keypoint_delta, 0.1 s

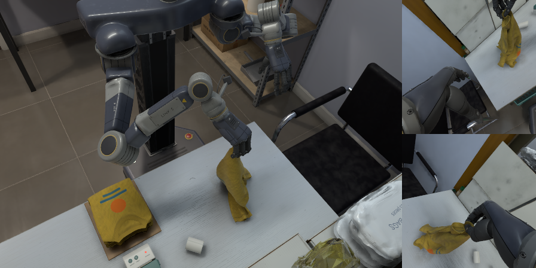R 167 796 542, 12 99 -8, 83 -14 -54, 0, tips 15 46 121, 18 61 126, 4 59 125, -12 53 122, -28 55 109. L 303 790 833, 0 100 0, -45 0 89, 96, tips 15 12 123, 21 -106 124, 4 -106 125, -13 -107 122, -28 -104 102. Base. Camera 1070, 6 80 59, 100 -7 0

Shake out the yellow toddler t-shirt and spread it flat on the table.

R483486492502499497501499496t504521488i501480492m500492496r500500500l500500500 B500500500
